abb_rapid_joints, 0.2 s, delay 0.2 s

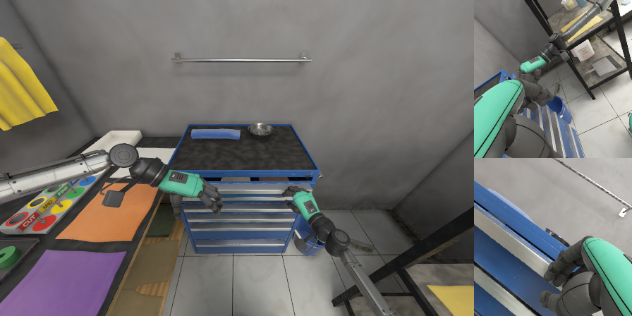R joints -11 21 -5 101 109 -12 -90, 508 -202 56, 71 26 -66, 62 22 75, 13, tips 15 33 124, 21 60 126, 4 61 125, -13 61 122, -28 63 109. L joints 74 68 -80 121 114 -54 -43, 348 106 200, -7 -14 -99, -7 99 -14, 95, tips 15 8 124, 21 -102 125, 4 -102 126, -13 -102 121, -28 -100 105. Torso joints 360. Base. Head 0 36. Camera 99 0 580, 79 0 -61, 0 -100 0
T_ROB_R: MoveAbsJ [-10.9,21.3,-4.7,100.5,108.7,-11.6,-89.9], vmax, fine, tool0;
T_ROB_R: g_MoveTo 12.6;
T_ROB_R: Set_thumb [15.0,33.0,124.3];
T_ROB_R: Set_index [21.0,60.4,125.6];
T_ROB_R: Set_middle [3.9,60.7,125.0];
T_ROB_R: Set_ring [-12.6,60.5,121.8];
T_ROB_R: Set_little [-27.8,63.1,109.1];
T_ROB_L: MoveAbsJ [73.8,68.2,-80.3,121.5,113.7,-54.0,-43.0], vmax, fine, tool0;
T_ROB_L: g_MoveTo 95.5;
T_ROB_L: Set_thumb [15.3,8.5,124.2];
T_ROB_L: Set_index [20.9,-102.0,125.3];
T_ROB_L: Set_middle [4.2,-102.0,125.6];
T_ROB_L: Set_ring [-13.0,-102.3,121.4];
T_ROB_L: Set_little [-28.0,-99.9,104.7];
Set_torso [360.4];
Set_base [0.0,0.0,0.0];
Set_head [-0.1,36.1];

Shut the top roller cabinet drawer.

T_ROB_R: MoveAbsJ [-6.8,22.4,-6.8,97.0,110.8,-11.0,-90.7], vmax, fine, tool0;
T_ROB_R: Set_thumb [15.0,32.9,124.0];
T_ROB_R: Set_index [21.0,60.9,125.2];
T_ROB_R: Set_middle [3.3,60.4,125.5];
T_ROB_R: Set_ring [-13.1,67.3,124.1];
T_ROB_R: Set_little [-27.6,63.2,109.0];
T_ROB_L: MoveAbsJ [73.8,68.2,-80.3,121.5,113.7,-53.9,-43.1], vmax, fine, tool0;
T_ROB_L: g_MoveTo 95.3;
T_ROB_L: Set_thumb [15.3,8.3,123.7];
T_ROB_L: Set_index [20.9,-101.5,124.9];
T_ROB_L: Set_middle [4.0,-102.6,125.4];
T_ROB_L: Set_little [-28.2,-101.3,103.9];
Set_base [-0.1,0.0,0.0];
Set_head [-0.2,36.0];
